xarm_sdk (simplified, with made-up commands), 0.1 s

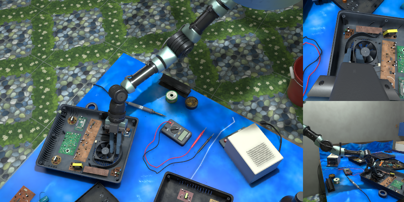R 609 318 682, 23 53 -82, 92 -40 0, 14. Camera 529 906 1916, -7 -53 -84, -98 20 -4
arm.set_servo_cartesian([608.9, 317.9, 682.3, 179.7, -35.0, 66.7])
arm.set_gripper_position(151)

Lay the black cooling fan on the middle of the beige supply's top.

arm.set_servo_cartesian([609.6, 318.6, 679.5, 179.6, -35.0, 66.7])
